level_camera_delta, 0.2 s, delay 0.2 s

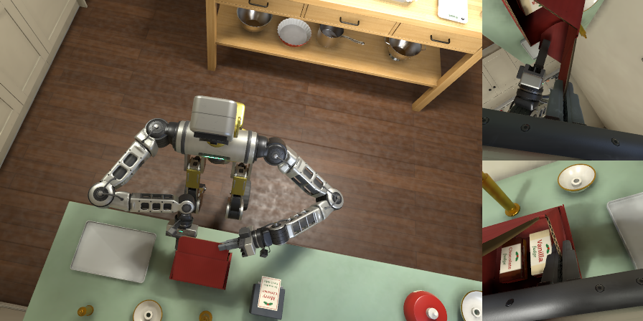R -140 1321 131, -14 64 -75, -98 3 21, 3. L 24 1205 140, -93 33 -16, -13 -70 -70, 2. Base. Camera 1428, 7 93 36, 100 -8 0

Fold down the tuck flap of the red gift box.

R500501499500500501521 L500500500500500500498 B500500500
